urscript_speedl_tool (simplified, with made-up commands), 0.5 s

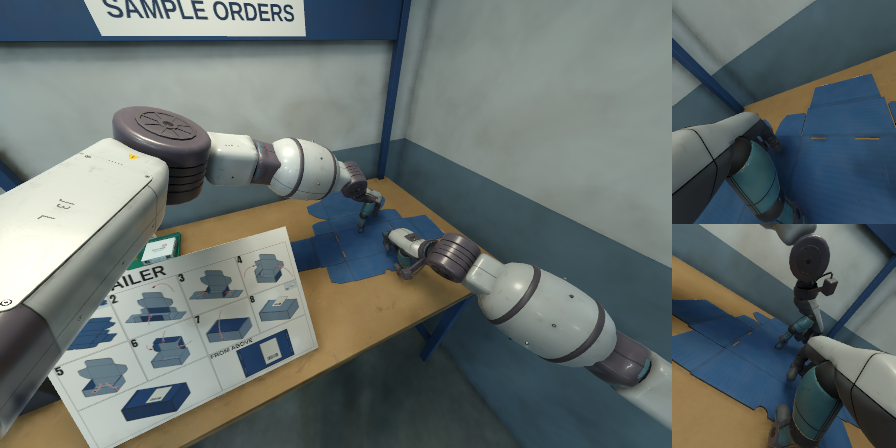R 180 548 482, -9 96 25, -28 -27 92, 26, tips 24 27 133, 25 91 135, 8 54 93. L 127 547 679, 0 100 1, -57 1 -82, 66, tips 22 2 153, 22 -114 154, 8 -54 93. Base. Head 3 40. Camera 569, 0 64 77, 100 0 0

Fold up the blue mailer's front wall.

right: speedl(in_tool([-0.001, -0.004, 0.000, 0.00, 0.00, 0.00]), a=5)
right: rq_move(198)
right: set_thumb([0.000, 0.000, 0.000])
right: set_index([0.000, 0.000, 0.000])
right: set_middle([0.000, 0.000, 0.000])
left: speedl(in_tool([0.000, 0.000, 0.000, 0.00, 0.00, 0.00]), a=5)
left: rq_move(124)
left: set_thumb([-0.001, -0.007, 0.001])
left: set_index([0.000, 0.000, 0.000])
left: set_middle([0.000, 0.000, 0.000])
set_base([0.000, 0.000, 0.000])
set_head([0.00, 0.00])
